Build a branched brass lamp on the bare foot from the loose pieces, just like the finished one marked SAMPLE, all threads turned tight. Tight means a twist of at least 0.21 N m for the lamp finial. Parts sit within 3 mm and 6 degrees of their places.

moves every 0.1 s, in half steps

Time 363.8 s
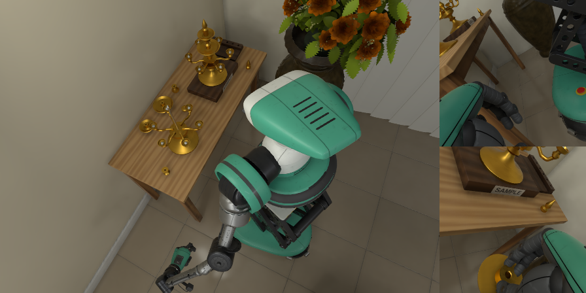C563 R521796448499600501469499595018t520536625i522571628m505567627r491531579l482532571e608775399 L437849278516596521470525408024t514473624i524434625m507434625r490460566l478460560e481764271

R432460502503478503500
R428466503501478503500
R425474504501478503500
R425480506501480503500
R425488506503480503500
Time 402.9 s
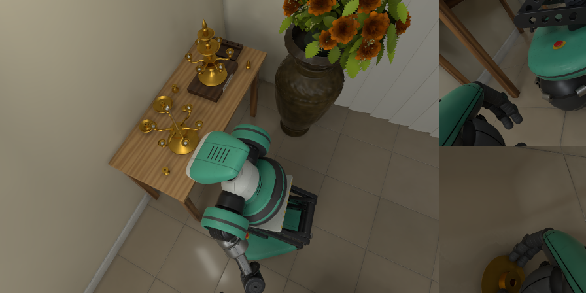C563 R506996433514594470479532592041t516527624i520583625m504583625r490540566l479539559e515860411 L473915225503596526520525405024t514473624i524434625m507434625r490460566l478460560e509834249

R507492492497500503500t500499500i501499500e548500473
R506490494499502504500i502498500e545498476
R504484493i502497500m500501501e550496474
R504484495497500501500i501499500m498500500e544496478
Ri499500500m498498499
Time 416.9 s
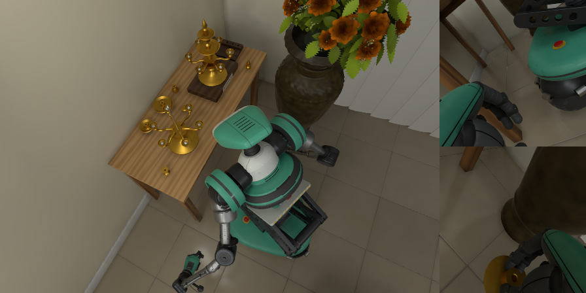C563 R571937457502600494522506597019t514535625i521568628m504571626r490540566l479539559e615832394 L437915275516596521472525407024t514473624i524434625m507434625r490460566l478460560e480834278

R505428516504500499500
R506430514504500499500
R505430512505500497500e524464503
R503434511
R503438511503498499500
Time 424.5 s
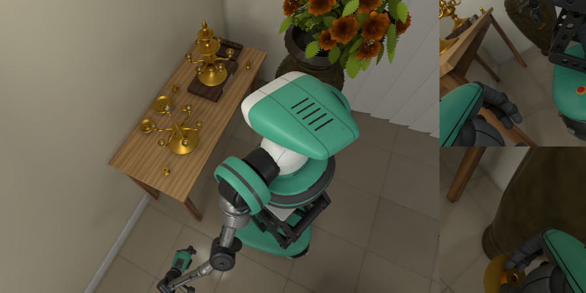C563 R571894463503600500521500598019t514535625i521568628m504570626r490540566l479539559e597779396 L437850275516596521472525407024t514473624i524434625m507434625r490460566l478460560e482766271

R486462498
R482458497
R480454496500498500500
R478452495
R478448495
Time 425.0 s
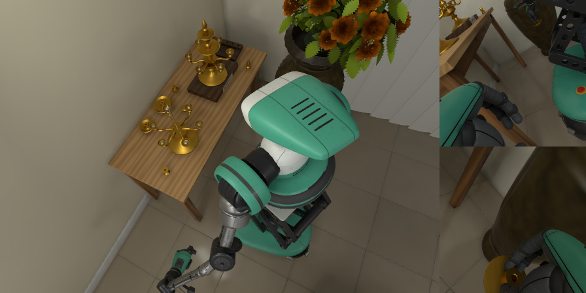C563 R567884462503600500520500598019t514535625i521568628m504571626r490540566l479539559e604778392 L437850275516596521472525407024t514473624i524434625m507434625r490460566l478460560e482766271

R476444497500498500500
R473440498
R472436496500496500500
R468434494e523490494
R466432496500496500500
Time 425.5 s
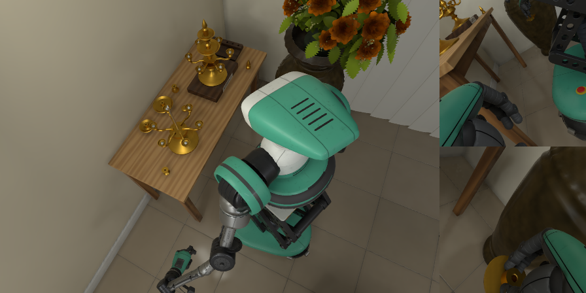C563 R560869460503600500518500598019t514535625i521568628m504571626r490540566l479539559e609775388 L437850275516596521472525407024t514473624i524434625m507434625r490460566l478460560e482766271

R464430495500494500500
R463428497500494500500
R464428495500494500500
R461430496500492500500
R459430496500490500500
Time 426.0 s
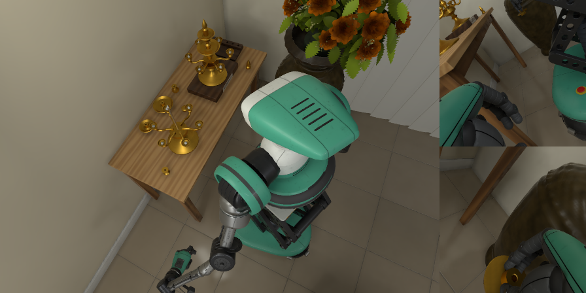C563 R550850459503600500512499599019t514535625i521568628m504570626r490540566l479539559e612774387 L437850275516596521472525407024t514473624i524434625m507434625r490460566l478460560e482766271

R459430498500490500500e505498512
R458432495500488500500e502498515
R455434497500486500500e497500516
R455434497500486500500e493502517
R453434496500486500500
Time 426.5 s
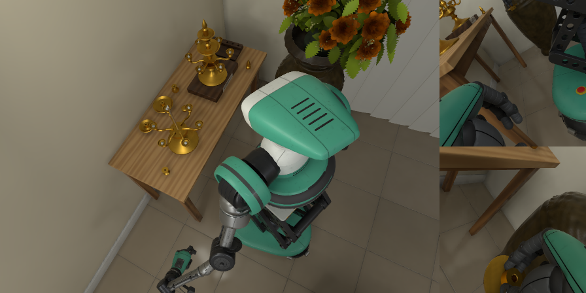C563 R540835458503600501502499600019t514535625i521568628m504571626r490540566l479539559e612774391 L437850275516596521472525407024t514473624i524434625m507434625r490460566l478460560e482766271

R451434497500484500500
R450436499500482500500
R448438499500482500500
R447440496500480500500
R447440496499478502500
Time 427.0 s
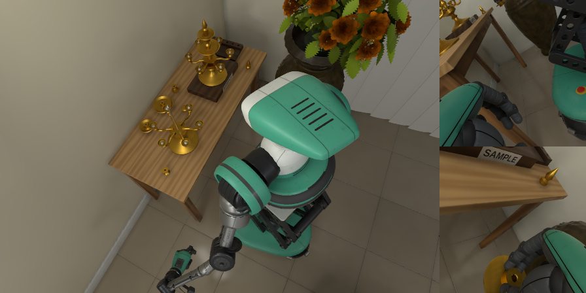C563 R526819457503600501485499599019t514535625i521568628m504571626r490540566l479539559e607776396 L437850275516596521472525407024t514473624i524434625m507434625r490460566l478460560e482766271

R446440498499478502500
R444442497500478500500e469506539
R442444497500476500500
R442444497500476500500
R442442497499476502500
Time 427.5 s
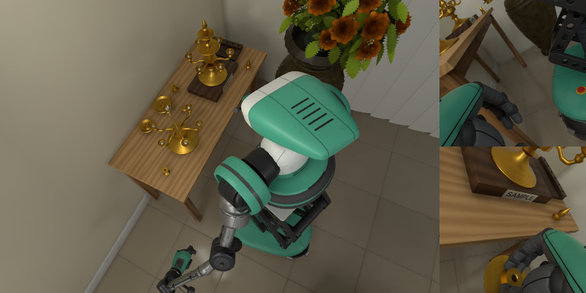C563 R512805456503600502466499594019t514535625i521568628m504570626r490540566l479539559e599777405 L437850275516596521472525407024t514473624i524434625m507434625r490460566l478460560e482766271

R440444496500476500500
R440446496500474500500
R440446496500474500500
R441444494499474502500
R439446494501474503500
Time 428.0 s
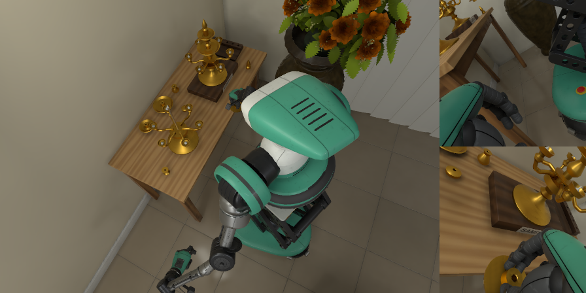C563 R497792455503600502446500584019t514535625i521568628m504570626r490540566l479539559e586777413 L437850275516596521472525407024t514473624i524434625m507434625r490460566l478460560e482766271

R441446494500474500500
R441446494500474500500
R441444494499474502500
R440446492499476502500
R442446492502476501500
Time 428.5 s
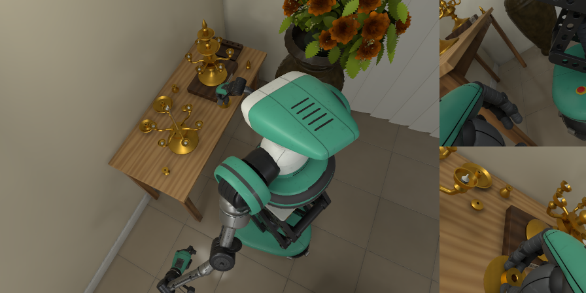C563 R481779453502600503429500570019t514535625i521568628m504570626r490540566l479539559e572774421 L437850275516596521472525407024t514473624i524434625m507434625r490460566l478460560e482766271

R442446491502476501500
R442444491499476502500
R442444491499476502500e448464538
R443444489499478502500e456456547
R445444489500480500500e459450550
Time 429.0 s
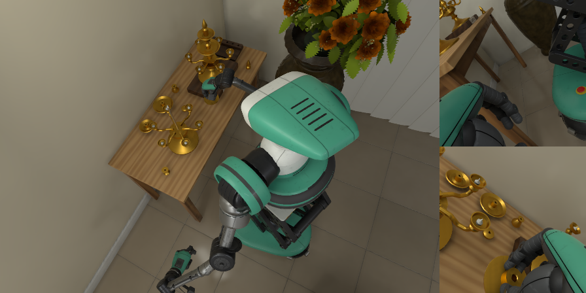C563 R467767451501600503416500554019t514535625i521568628m504570626r490540566l479539559e558766429 L437850275516596521472525407024t514473624i524434625m507434625r490460566l478460560e482766271

R445444487500480500500e457448543
R445444487502480501500e458446539
R443442487501480503500e460440540
R446440485499482502500e462432541
R448442484499484502500e465428537
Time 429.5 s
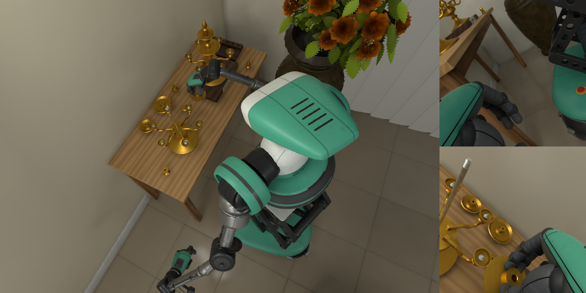C563 R454754448501600504409500541019t514535625i521568628m504570626r490540566l479539559e547752440 L437850275516596521472525407024t514473624i524434625m507434625r490460566l478460560e482766271

R451444483499486502500e467426532
R451446483499488502500e469426526
R455448484499490502500e471430520
R459452483499492502500e469444507
R462454482e464458493
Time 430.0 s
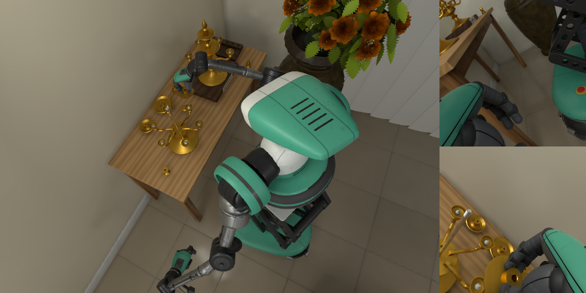C563 R441741443501600503405500531019t514535625i521568628m504570626r490540566l479539559e539734445 L437850275516596521472525407024t514473624i524434625m507434625r490460566l478460560e482766271

R464456481
R468460482502498501500
R472466483
R474468482499500502500
R476472482499504502500
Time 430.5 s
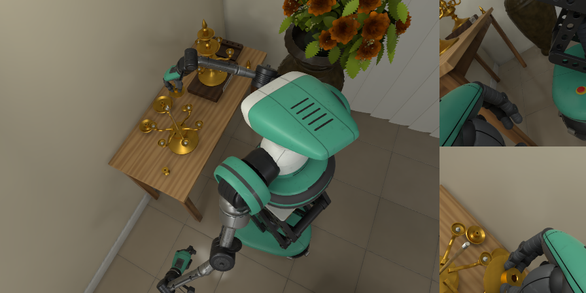C563 R433733439500600503405499530019t514535625i521568628m504570626r490540566l479539559e530726441 L437850275516596521472525407024t514473624i524434625m507434625r490460566l478460560e482766271

R480474483
R482478484502506501500
R483482486502506501500
R487484488501506503500
R490488491499506502500
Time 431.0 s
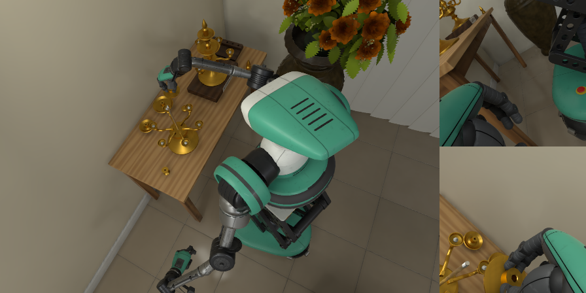C563 R429728435500600504406498535019t514535625i521568628m504570626r490540566l479539559e525722437 L437850275516596521472525407024t514473624i524434625m507434625r490460566l478460560e482766271

R496492492
hold
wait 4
R502496501
hold
hold
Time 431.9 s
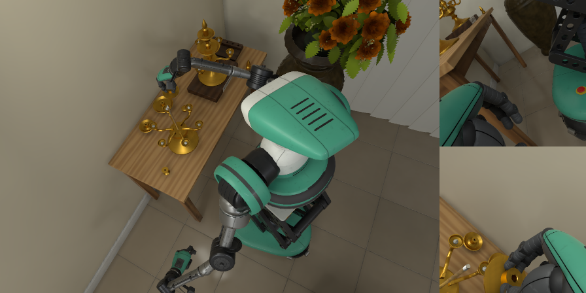C563 R429728435500600503407499536019t514535625i521568628m504570626r490540566l479539559e524722437 L437850275516596521472525407024t514473624i524434625m507434625r490460566l478460560e482766271

hold
R497496491e498492499
R493498481e496486499
R489498474e494480498
R488498471e496476501
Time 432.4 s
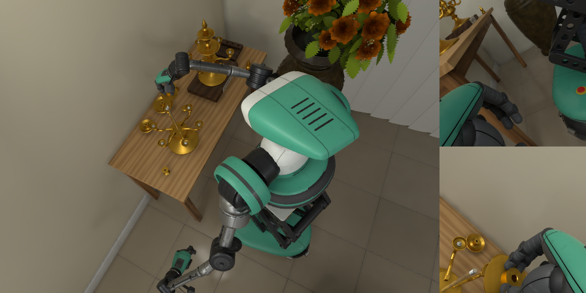C563 R427728432500600503407499536019t514535625i521568628m504570626r490540566l479539559e524719437 L437850275516596521472525407024t514473624i524434625m507434625r490460566l478460560e482766271

R489498469e494474500
R488498471e492474498
R488498471e494470498
R488500471500500500500e495472496
R491504476e497480497
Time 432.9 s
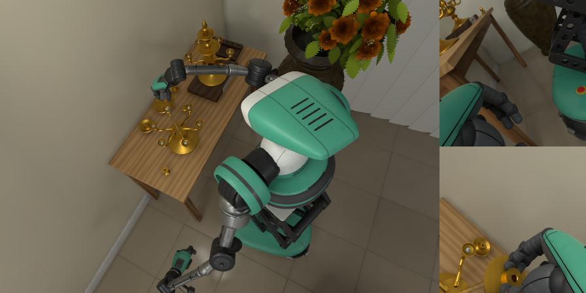C563 R424729425500600503407499536019t514535625i521568628m504571626r490540566l479539559e523713436 L437850275516596521472525407024t514473624i524434625m507434625r490460566l478460560e482766271

R495510482e498488499
R499512491e501496503
R501514496e505498506
R500514500e505496506
R502514501e505498506
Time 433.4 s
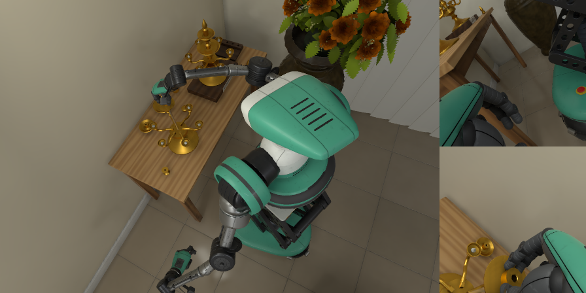C563 R423733422500600503407499536019t514535625i521568628m504570626r490540566l479539559e523711437 L437850275516596521472525407024t514473624i524434625m507434625r490460566l478460560e482766271

R502514501e505500506
R502514501
R500508500
hold
hold
